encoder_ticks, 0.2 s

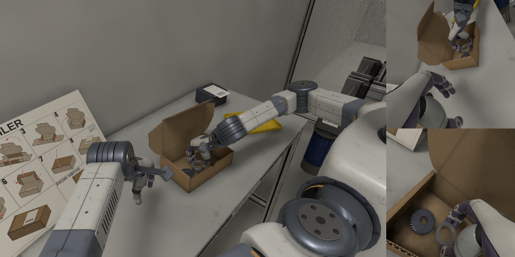R joints 76 24 -94 109 38 -83 88, 520 -10 29, -1 0 -100, 100 5 -1, 39, tips 15 18 124, 24 73 126, 6 71 125, -10 43 56, -22 42 51. L joints 89 80 -90 123 97 -53 -13, 448 262 137, 1 0 -100, -60 80 0, 44, tips 15 -17 124, 24 -76 125, 7 -76 125, -10 -40 66, -22 -40 59. Torso joints 686. Base. Camera 32 507 675, 59 -57 -57, -66 -75 7
2909,2323,980,3293,2478,1109,3046,39,15,18,124,24,73,126,6,71,125,-10,43,56,-22,42,51,3063,2960,1024,3446,3151,1446,1898,44,15,-17,124,24,-76,125,7,-76,125,-10,-40,66,-22,-40,59,686,0,0,2048

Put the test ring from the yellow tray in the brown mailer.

2901,2322,967,3283,2464,1124,3053,24,17,42,119,23,59,123,6,61,122,-10,43,56,-22,42,51,3063,2960,1023,3446,3151,1446,1898,44,15,-17,124,24,-75,125,7,-76,125,-10,-40,66,-21,-40,59,686,0,0,2048
